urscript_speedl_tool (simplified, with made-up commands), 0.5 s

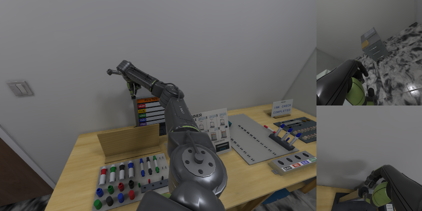R -170 337 706, 1 100 1, 14 -1 99, 17, tips 14 31 124, 24 62 126, 6 62 125, -10 40 66, -21 39 60. L -683 327 -409, 3 100 1, 90 -4 43, 19, tips 17 -23 106, 17 -71 108, 6 -44 74, -10 -40 66, -21 -39 60. Base. Head -66 31. Camera 677, 0 52 85, 100 0 0

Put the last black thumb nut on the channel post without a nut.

right: speedl(in_tool([0.000, 0.000, 0.000, 0.00, 0.00, 0.00]), a=5)
right: rq_move(150)
right: set_thumb([0.000, -0.025, 0.000])
right: set_index([0.000, 0.024, 0.000])
right: set_middle([-0.001, 0.024, 0.000])
right: set_ring([0.000, 0.000, 0.000])
right: set_little([0.000, 0.000, 0.000])
left: speedl(in_tool([0.000, 0.000, 0.000, 0.00, 0.00, 0.00]), a=5)
left: rq_move(203)
left: set_thumb([0.000, 0.000, 0.000])
left: set_index([0.000, 0.000, 0.000])
left: set_middle([0.000, 0.000, 0.000])
left: set_ring([0.000, 0.000, 0.000])
left: set_little([0.000, 0.000, 0.000])
set_base([0.000, 0.000, 0.000])
set_head([0.00, 0.00])
